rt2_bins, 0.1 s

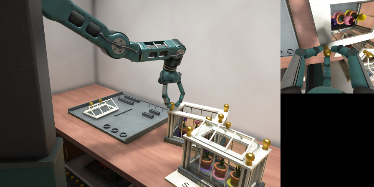R 277 -508 187, -27 -10 -96, -91 -29 29, 27, tips 0 -22 152, 19 11 152, -19 11 153. Base. Camera -649 -270 573, 94 -10 -34, -10 -100 2

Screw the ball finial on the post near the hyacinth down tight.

0 128 128 128 128 129 169 208 128 128 128 128 128 128 128 128 128 128 128 128
